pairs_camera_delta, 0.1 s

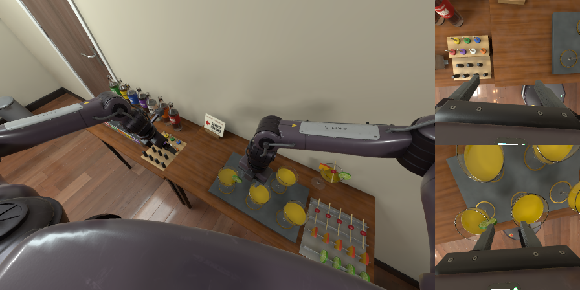R 133 140 640, 0 58 81, 77 52 -37, 52. L -235 -2 708, 19 37 91, 78 51 -36, 110. Base. Camera 818, 0 -58 -81

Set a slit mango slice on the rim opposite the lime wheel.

R: position x=+46 y=+22 z=-16 rotation rx=-0.1 ry=+5.5 rz=+7.7 | L: position x=+1 y=+0 z=-1 rotation rx=+0.1 ry=-0.1 rz=+0.1 | base forward=+0 left=+0 turn_left=+0.0
